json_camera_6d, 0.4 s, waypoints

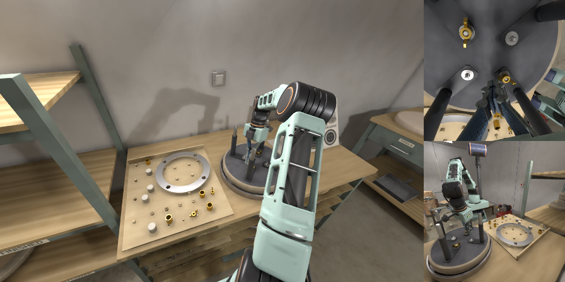R 182 98 812, -12 91 39, 65 37 -67, 0. Base. Camera 679, 0 -79 -61
{"arm": {"position": [0.182, 0.098, 0.812], "rotation": [0.752, -0.169, 0.637, 0.647, 0.372, -0.665], "gripper": 0.000}, "base": [0.000, 0.000, 0.000]}

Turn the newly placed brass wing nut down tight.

{"arm": {"position": [0.229, 0.107, 0.801], "rotation": [0.753, -0.172, 0.636, 0.646, 0.377, -0.663], "gripper": 0.000}, "base": [0.000, 0.000, 0.000]}
